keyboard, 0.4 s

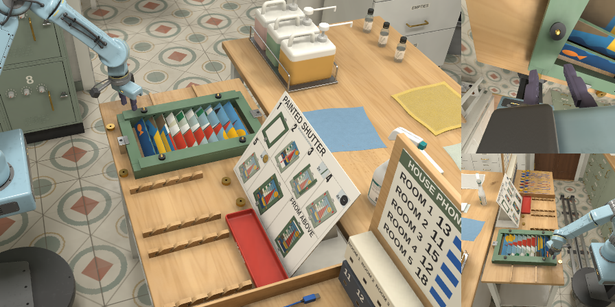R -327 1037 1392, 4 100 6, 78 0 -63, 37. Base. Camera 1968, 1 67 74, 100 -2 0

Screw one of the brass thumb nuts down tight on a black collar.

> a56 f39 s19 k3 j2
